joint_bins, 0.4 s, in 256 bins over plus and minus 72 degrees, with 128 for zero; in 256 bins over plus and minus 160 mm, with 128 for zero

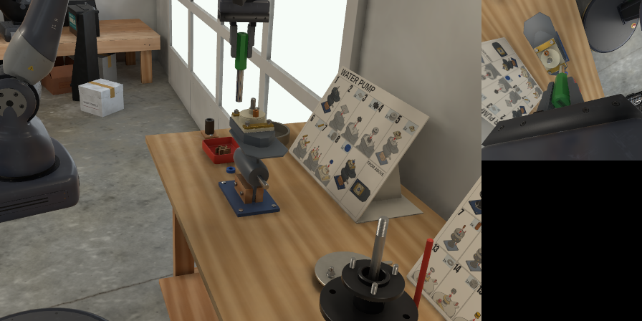R joints 15 33 56 0 92 96, 552 -131 374, -1 0 -100, -93 36 1, 26. Torso joints 501. Base. Camera -101 -1210 700, 47 77 -43, 86 -51 4

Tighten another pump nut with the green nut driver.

132 132 115 128 137 39 0 128 128 128 128
